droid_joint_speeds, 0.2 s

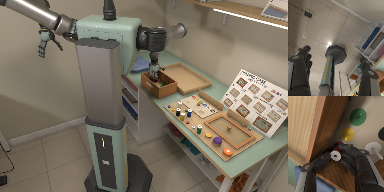R joints 86 19 -125 80 -49 -14 -14, 611 -149 65, 27 -6 -96, -94 22 -28, 25, tips 0 -21 145, 23 15 146, 0 22 147, -23 15 146. L joints 43 138 -52 136 -66 24 -101, 198 527 369, 1 0 -100, 90 -43 1, 126, tips 0 76 145, 23 -74 147, 0 -74 147, -23 -74 147. Torso joints 858. Base. Camera -934 -436 917, 80 20 -56, 26 -97 2

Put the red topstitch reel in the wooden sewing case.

[-0.06, -0.01, -0.03, 0.02, 0.09, -0.19, 0.02, 0.92, 0.000, 0.000, 0.000, 0.000, 0.000, 0.000, 0.000, 0.000, 0.000, 0.000, 0.000, 0.000, -0.01, -0.01, 0.01, -0.01, 0.00, 0.00, 0.01, 0.00, 0.000, 0.000, 0.000, 0.000, 0.000, 0.000, 0.000, 0.000, 0.000, 0.000, 0.000, 0.000, 0.000, 0.000, 0.000, 0.00]
